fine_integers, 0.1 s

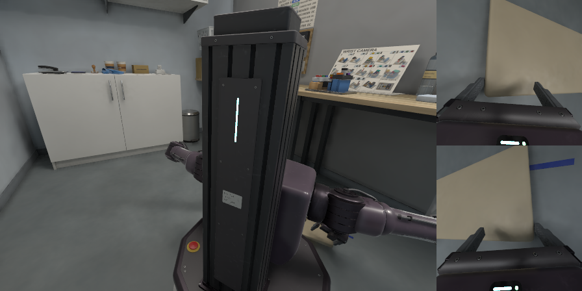R 459 -244 77, 39 30 -87, 2 -95 -32, 110. L 459 222 76, 38 -31 -87, -2 -95 33, 110. Base. Camera -485 -147 868, 80 47 -37, 51 -86 2
45916,-24350,7658,-27598,614,-5673,11000,45934,22159,7644,27561,583,5535,11000,0,0,0

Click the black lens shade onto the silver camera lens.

45900,-24066,7749,-27498,600,-5648,10991,45947,21863,7742,27448,565,5524,11000,-265,398,-53
